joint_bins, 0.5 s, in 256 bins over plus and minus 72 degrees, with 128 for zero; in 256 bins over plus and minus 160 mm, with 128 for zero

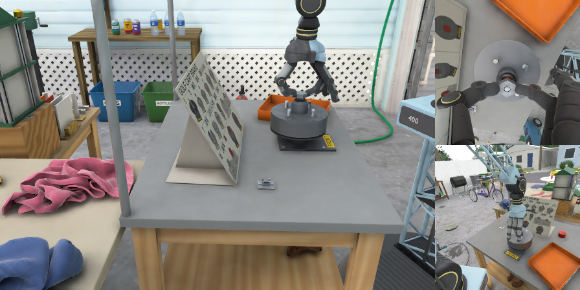R joints 18 8 -13 128 0 44 163, 456 -243 162, -1 -3 -100, -97 24 0, 26, tips 0 -26 157, 30 94 176, 0 23 160, -30 99 175. Torso joints 449. Base. Camera 1135 708 555, -35 -83 -44, -92 39 -1

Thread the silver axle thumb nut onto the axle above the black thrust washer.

128 128 128 128 128 128 128 77 128 113 131 128 141 121 128 147 133 128 140 121 128 128 128 128
